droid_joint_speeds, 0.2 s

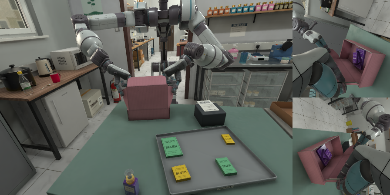R joints 102 60 -114 100 -46 24 61, 709 -229 159, 64 17 -75, -28 96 -3, 0, tips 22 46 152, 25 65 154, 9 54 80. L joints 45 33 -40 110 56 -59 -67, 688 29 162, 65 -8 -75, 14 99 2, 0, tips 22 -44 152, 25 -63 153, 9 -54 82. Torso joints 541. Base. Camera 1409 -10 479, -89 -12 -45, -10 99 -7

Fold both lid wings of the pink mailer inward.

[0.46, -0.06, -0.76, 0.39, -0.44, -1.10, 0.84, 1.00, 0.000, 0.000, 0.000, 0.000, 0.000, 0.000, 0.000, 0.006, -0.005, -0.28, -0.19, 0.05, 0.25, -1.05, 0.07, 0.77, 1.00, 0.000, 0.000, 0.000, 0.000, 0.000, 0.000, 0.000, -0.003, -0.005, 0.000, 0.000, 0.000, 0.00]
